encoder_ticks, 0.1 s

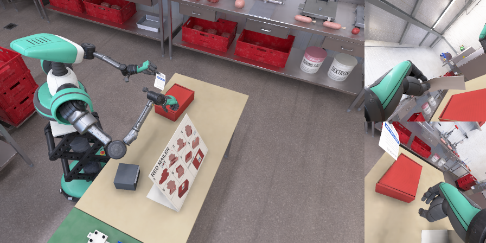R joints 41 50 -21 109 55 -79 10, 545 -250 971, 4 1 -100, 94 35 4, 20, tips 15 29 125, 21 65 126, 4 65 125, -13 65 122, -27 67 109. L joints 63 47 -75 114 142 37 -79, 588 18 1031, 77 -40 -50, -44 23 -87, 0, tips 15 -40 124, 17 -51 125, 7 -45 63, -10 -43 56, -22 -42 51. Torso joints 250. Base. Camera 143 -1238 2119, 29 58 -77, 90 -44 1
2517,2612,1812,3289,2677,1150,2160,20,15,29,125,21,65,126,4,65,125,-13,65,122,-27,67,109,2770,2586,1189,3344,3666,2469,1149,0,15,-40,124,17,-51,125,7,-45,63,-10,-43,56,-22,-42,51,250,0,0,2048

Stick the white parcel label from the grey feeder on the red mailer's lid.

2633,2524,1734,3185,2660,1095,2131,20,15,29,125,21,65,125,4,65,125,-13,65,122,-27,67,109,2767,2439,1162,3309,3699,2726,1034,0,18,-52,120,19,-40,121,7,-45,64,-11,-42,57,-22,-42,51,250,0,0,2048
